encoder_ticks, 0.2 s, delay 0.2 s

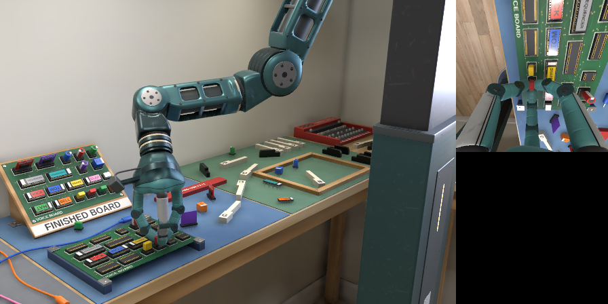R joints -57 17 68 44 -83 91, 221 377 41, -6 2 -100, 79 -61 -6, 5, tips 0 -12 151, 10 6 152, -8 4 151. Torso joints 811. Base. Camera -404 1022 469, 57 -77 -28, -80 -60 2
1394,2242,2816,2544,1100,3082,5,0,-12,151,10,6,152,-8,4,151,811,0,0,2048

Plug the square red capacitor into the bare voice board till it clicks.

1395,2241,2817,2544,1100,3082,0,0,-11,150,8,4,150,-6,4,150,811,0,0,2048
